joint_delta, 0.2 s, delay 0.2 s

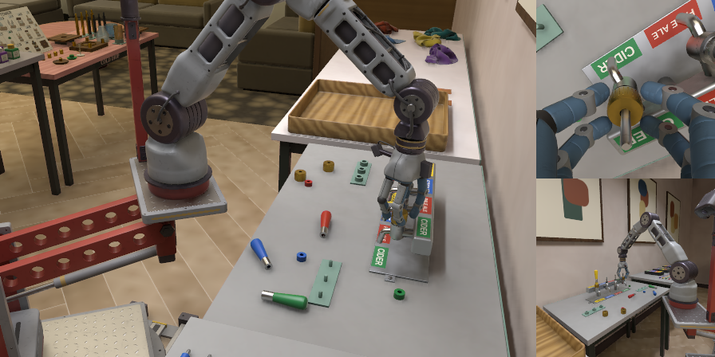R joints 44 33 97 0 50 -70, 723 -403 127, 0 0 -100, 90 43 0, 27, tips 19 -22 146, 18 22 146, -18 22 146, -18 -22 147. Torso joints 316. Base. Camera 130 -1254 700, 29 85 -45, 95 -31 2

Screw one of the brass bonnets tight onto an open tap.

R500501501500499505488t500506500i500493500m500493500r500507500
